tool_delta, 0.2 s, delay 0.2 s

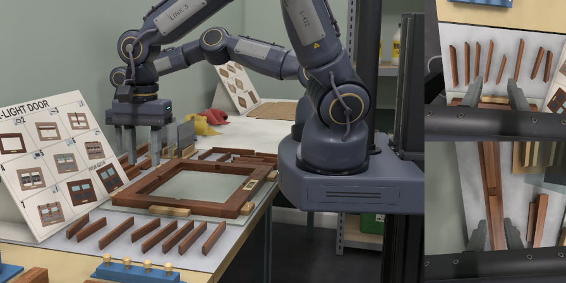R -282 407 1701, 0 100 0, 97 0 -25, 28. L -139 280 1061, 1 100 0, -95 1 31, 40. Base. Camera 460, 0 22 97, 100 1 0

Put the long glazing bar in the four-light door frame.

R501501511 L500500500 B500500500
